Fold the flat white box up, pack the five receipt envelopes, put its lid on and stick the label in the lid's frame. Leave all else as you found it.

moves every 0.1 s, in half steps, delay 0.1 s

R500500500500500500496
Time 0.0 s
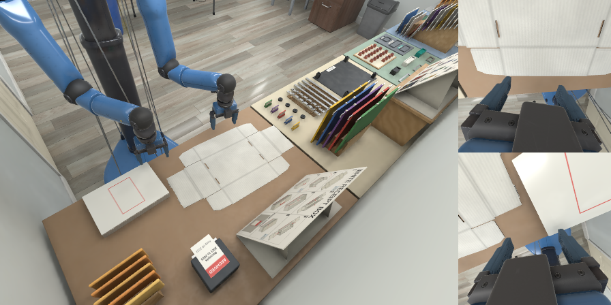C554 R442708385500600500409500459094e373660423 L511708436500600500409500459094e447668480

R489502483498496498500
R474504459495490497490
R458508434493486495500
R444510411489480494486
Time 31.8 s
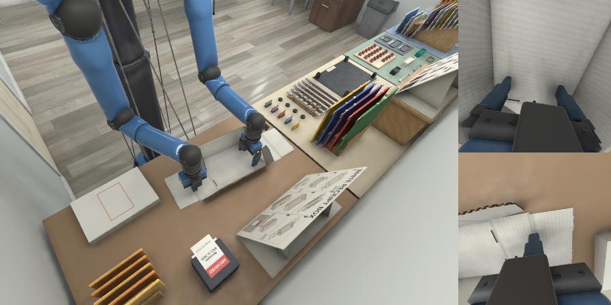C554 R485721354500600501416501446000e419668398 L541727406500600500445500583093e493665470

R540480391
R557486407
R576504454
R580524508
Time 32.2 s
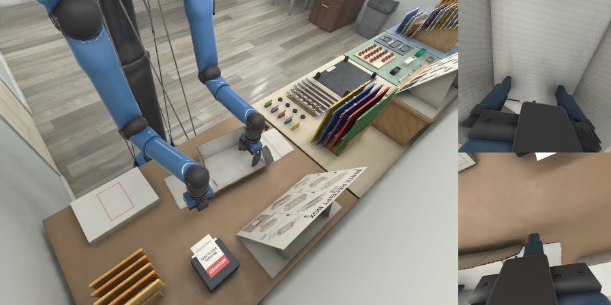C554 R496719336500600501416500446000e434665386 L541727406500600500445500583093e493665470

R541532559
R495532590
R471522601500500498500
R474510599
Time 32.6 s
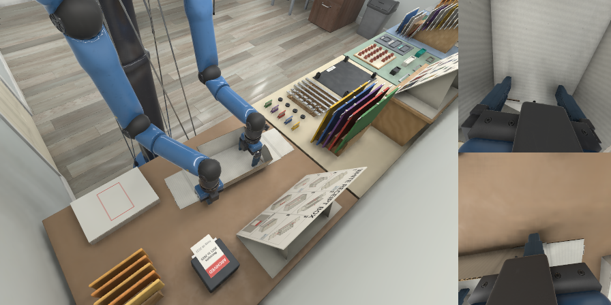C554 R499724350500600500416500446000e433666390 L541727406500600500445500583094e493665470

R506504594
R541504587
R574502562
R592502537
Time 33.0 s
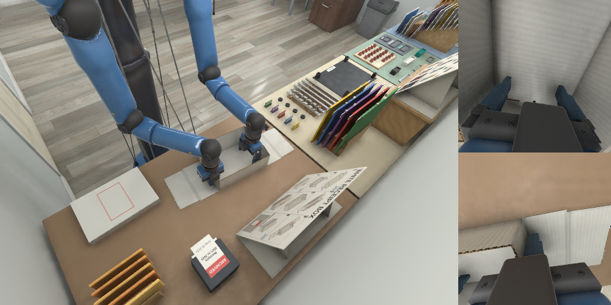C554 R505725371500600499416500446000e429667397 L541727406500600500445500583094e493665470

R591502515
R567502502
R503500493
R438500491
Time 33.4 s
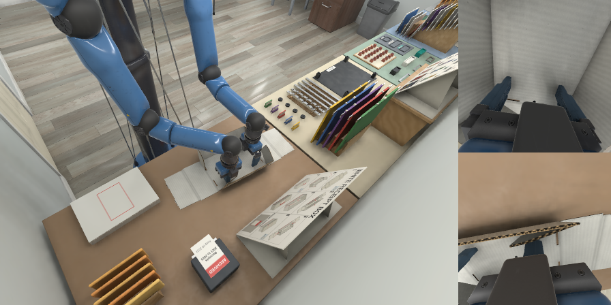C554 R516725373500600500416500446000e439665395 L541727406500600500445500583094e493665470

R401504488
R393504486
R395504473
R399502460
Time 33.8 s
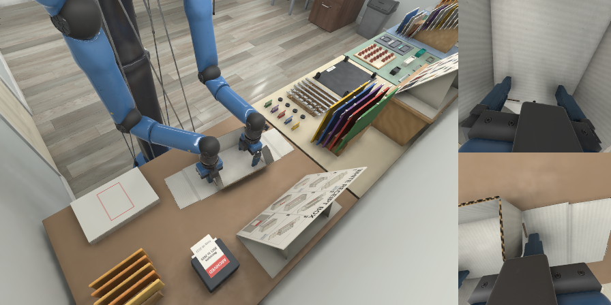C554 R493725370501600500416501446000e419668400 L541727406500600500445500583094e493665470

R402502452
R404504450
R405504447
R407502449
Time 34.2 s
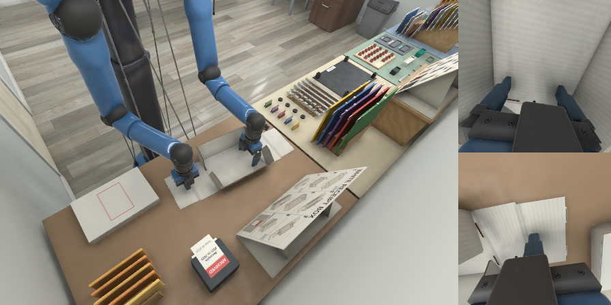C554 R471725360501600500416501446000e407668407 L541727406500600500445500583094e493665470

R423500455497500507500
R440500462495500509500
R468502476
R491502491
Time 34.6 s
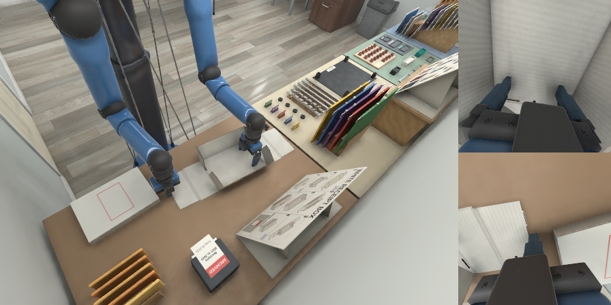C554 R458724353498600499416498446000e405667412 L541727406500600500445500583094e493665470

R501502496
hold
R504504497
R506512501
R509522503
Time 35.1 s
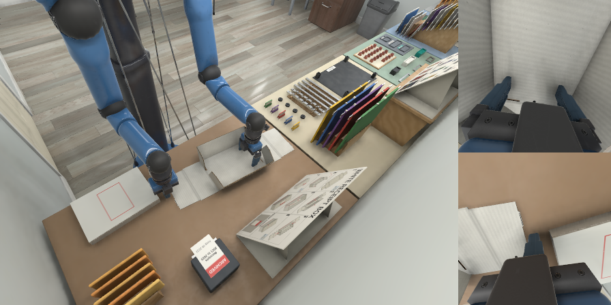C554 R458725353498600498416497446000e405667412 L541727406500600500445500583094e493665470

R506520501
R506512501
R513506504
R517502508
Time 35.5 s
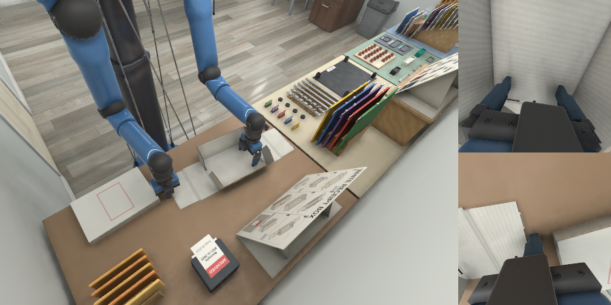C554 R459728353497600498416497446000e405667412 L541727406500600500445500583094e493665470

R515494506
R510482501502500498500
R510468502503500495500
R515460506503500495500 L498528502
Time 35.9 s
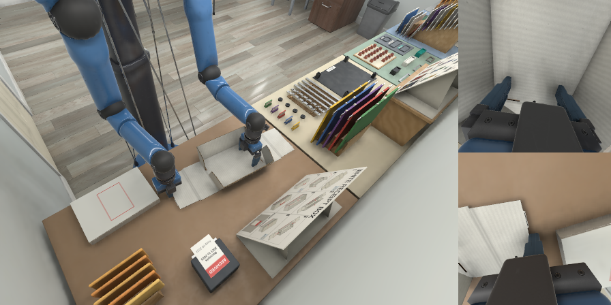C554 R460725354498600499416498446000e405667411 L541727406501600500445500583094e493665470

R524456511503500495500
R533456515505500493500
R542462522506500485500
R551474529507500479500
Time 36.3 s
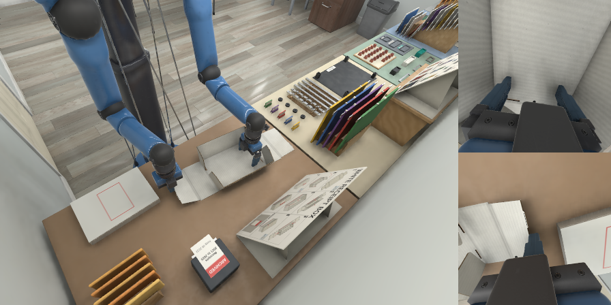C554 R463716356501600500416501446000e406667410 L541727406501600500445500584094e493665470

R557490532511498476500
R557504532511498478500
R551508527510500484500
R540514522511500490500
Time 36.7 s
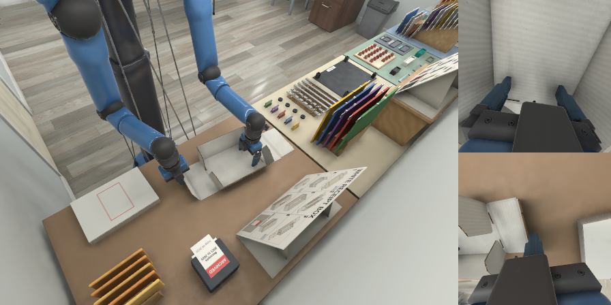C554 R474713364517598507418518446000e405667410 L541727406500600500445500584094e493665470

R524532511508500499500
R508550501503500506500
R499558496499500506500
R499552494497500507500
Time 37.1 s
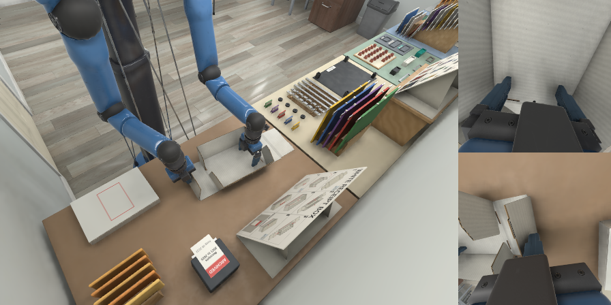C554 R478720366517598511418520447000e406667409 L541727406500600500445500584094e493665470

R502530498
R508506501
R513488504502500500500
R515474506504500497500
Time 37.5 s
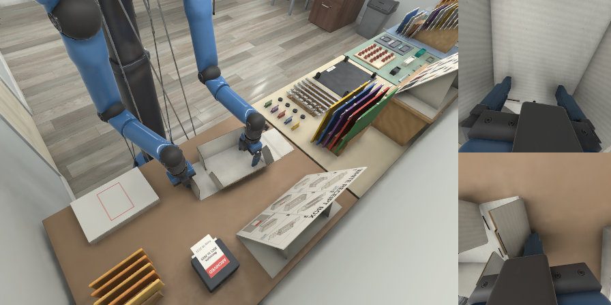C554 R477724365515598509417517446000e406668408 L541727406500600500445500584094e493665470

R522462509503500493500
R528454514505500491500
R535452519501500490500
R539458520496500488500
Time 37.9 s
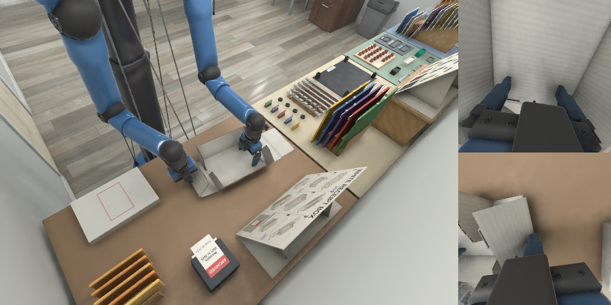C554 R481715368519598511418522447000e406668408 L541727406501600500445500584094e493665470

R544464524494498489500
R546468525495498491500
R549474527497500490500
R540480522499500492510
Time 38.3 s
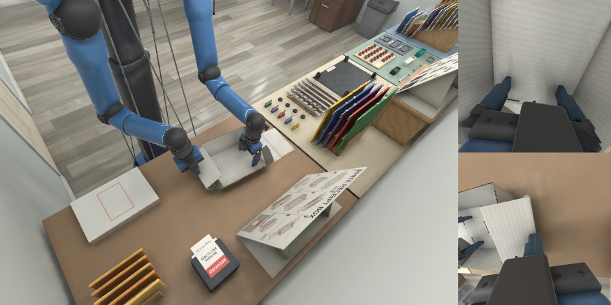C554 R489707373526596507420525445000e406668406 L541727406500600500445500584094e493665470

R497492492499500496500
R452502463500500498524
R432514451504500499500
R432526451506500501530
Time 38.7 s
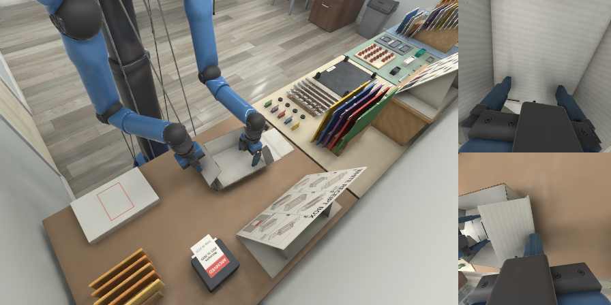C554 R485706370529595506421528445003e403667410 L541727406500600500445500584094e493665470

R445530458506500501500
R459530468507500503500
R477518481
hold
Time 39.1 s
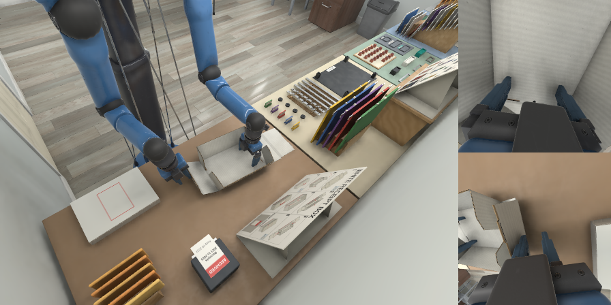C554 R473712363528595512421530447030e404667414 L541727406500600500445500584094e493665470

hold
R504502497500500502500
hold
L498524502
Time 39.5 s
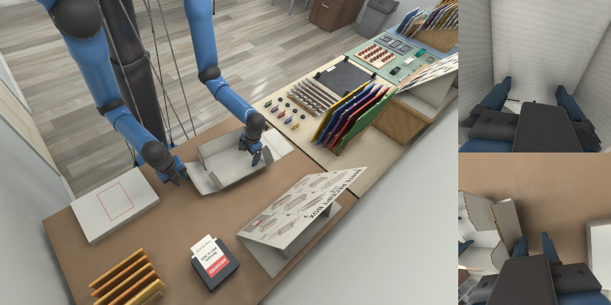C554 R473712362528595512421530447030e404667414 L541727406500600500445500584094e493665470

L496506501500502500500
L491480497
L493442497
L498408498
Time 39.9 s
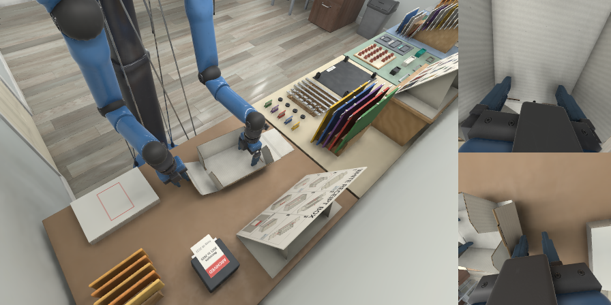C554 R474712362527595512421529447030e404667414 L540722406500600500446500584094e492666470

L502400502
L511408508
L534436523
L554466534
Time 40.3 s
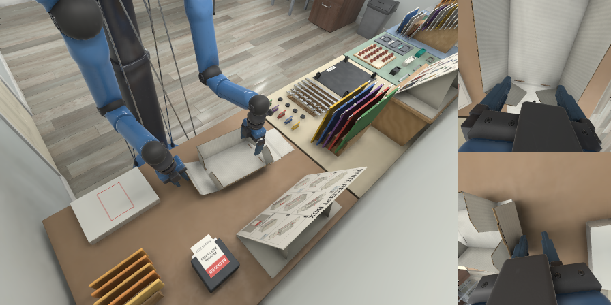C554 R473712362528595512421529447030e404667414 L543703408501600500446501584094e495665469

L556490534
L542506526
L520514515
L505516505
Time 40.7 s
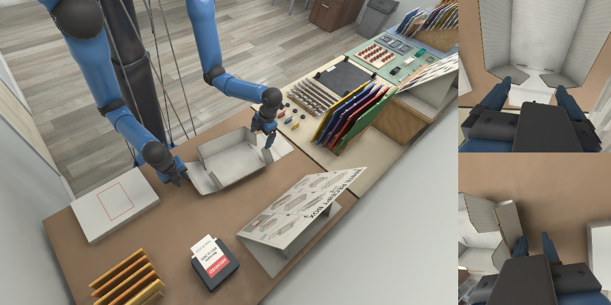C554 R473712362527595512421529447030e404667414 L552703414500600500446500584094e498664469

L500518500
L500520500500500500485
L498516498
L494516499500500502471
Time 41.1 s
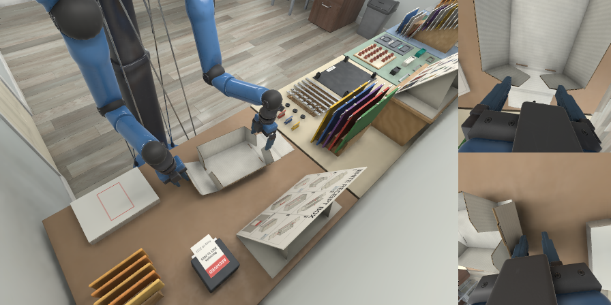C554 R473712362528595512421529447030e404667414 L552705414501600499446501584093e498664469

L492518499
L493520497502500502465
L495518497
L498514498500502500480
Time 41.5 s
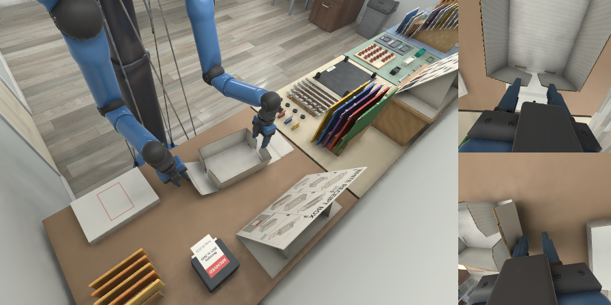C554 R473712362527595512421529447030e404667414 L552707413500600500446500584050e497664470

L498514500
L498512500500500500487
L498516500
L500514500
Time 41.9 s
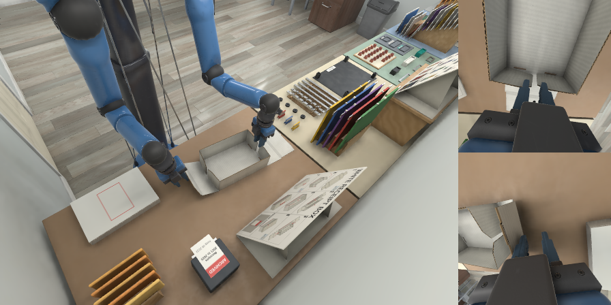C554 R473712362528595512421529447030e404667414 L551709413501600500446501584023e496665470

L500520500
L500526500500500502500
L500528500
hold
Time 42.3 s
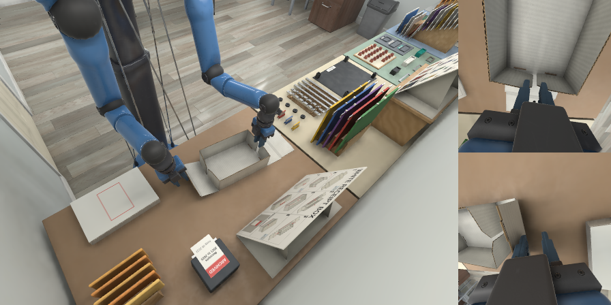C554 R473712362528595512421529447030e404666414 L551710413501600500446501584022e497664470

hold
hold
hold
R526500510503500495520
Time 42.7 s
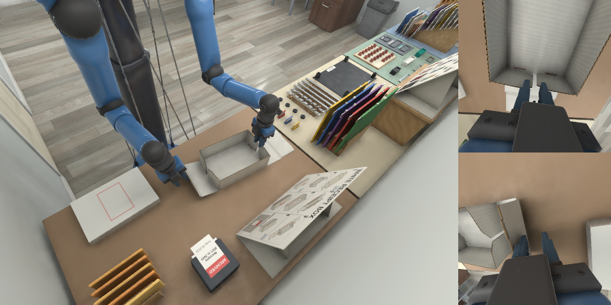C554 R473712362528595512421529447030e404667414 L551710413501600500446501584021e497665470

R548498521504498489538
R557494528504498487500
R557490530504498485538
R550492523505498481500
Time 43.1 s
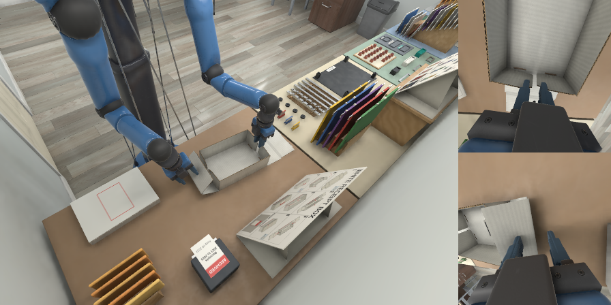C554 R483710368536592515425538447067e403667412 L551710413501600500446501584019e497665470

R539494516509498476503
R535498515509500478500
R535500519506500485487
R542496524
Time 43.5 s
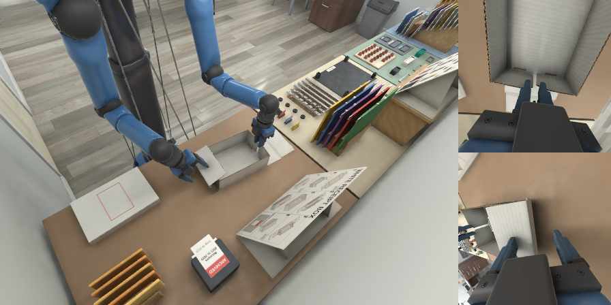C554 R490709373550585520432552448063e402666413 L551710413501600499446501584019e497665470

R544494526498500502495
R542496526490500514500
R540498524481502521500
R537502521478504526500
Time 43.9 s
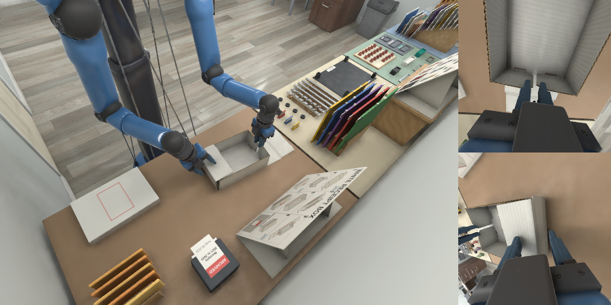C554 R499708379543590513428542445058e404667407 L551710413501600499446501584019e497665470

R529510516478506528497 L498522502
R520524509476506526500
R511538504471506523489
R502546498470508519500
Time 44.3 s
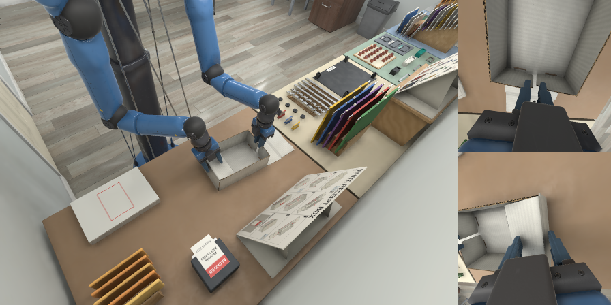C554 R503712381525596492419517443046e411668402 L551710413501600499446501584019e496665470

R495550497472506514486
R493550493481504509500
R493550495490502503487
R491538491494500503500 L500518502
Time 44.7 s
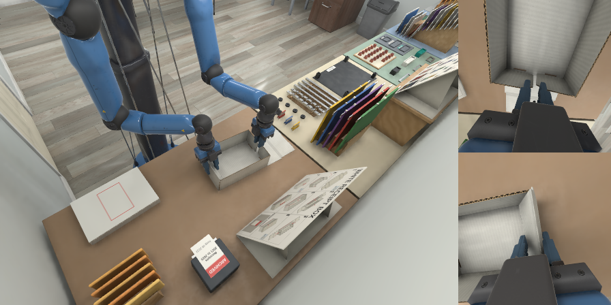C554 R500720380518595476416502445026e411668402 L551710413501600499446501584019e496665470

R493532493496500503490 L500514502
R491520491498500502490 L500514502
R493512493500500502490
R493508495500500502492
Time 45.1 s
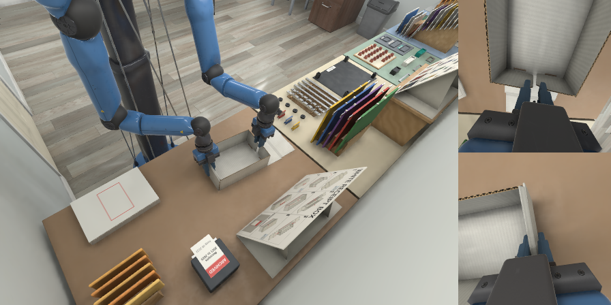C554 R499722379518595474416501446015e410668402 L552710413501600499446501584019e497665470

R493506495500500502495
R493504495
hold
R495506495
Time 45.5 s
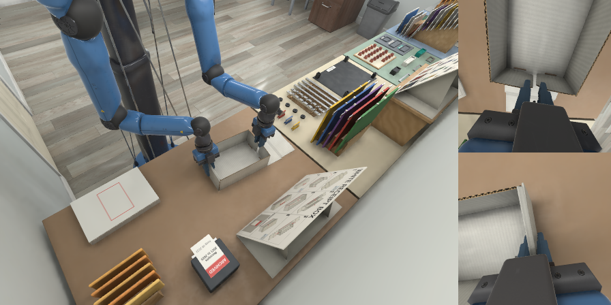C554 R499722379518595473416500446014e409668402 L552710413501600499446501584020e497665470

R495510497 L496514501
R495518497
R495526497
R495532497
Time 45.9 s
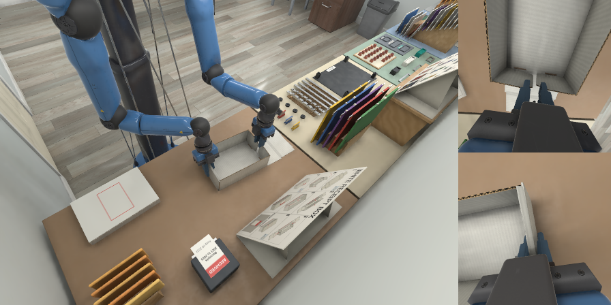C554 R499723379518595473416500446014e409668402 L551710413501600499446501584021e497665470

R495534497502498502507
R495538497502500502506
R495544497
R497542494
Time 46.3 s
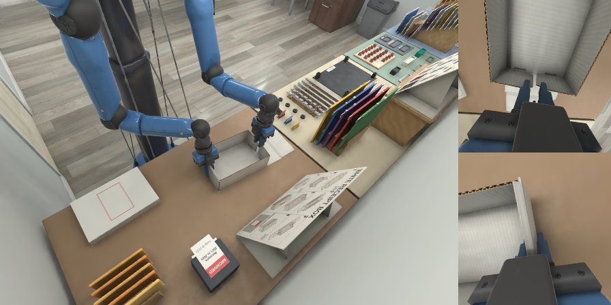C554 R498725379516595475416500446014e410668402 L551710413501600499446502584021e496664470

hold
hold
hold
hold
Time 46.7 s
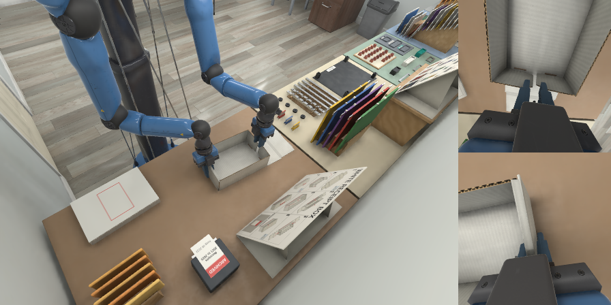C554 R498726379516596476416500446013e410668402 L551710413501600499446502584021e497665470

R499540492
R499544492
R499544492
R499544492
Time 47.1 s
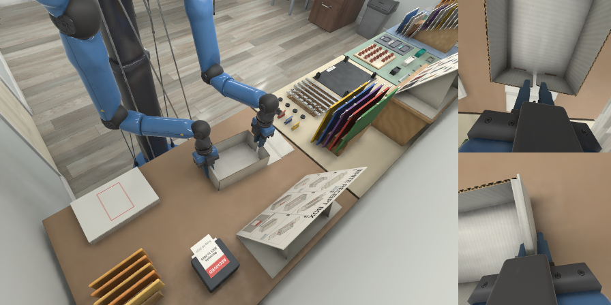C554 R498726379516596476416501446014e411668402 L551710413501600499446502584021e497665470

hold
hold
hold
R499546492
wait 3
R506504497500500500500
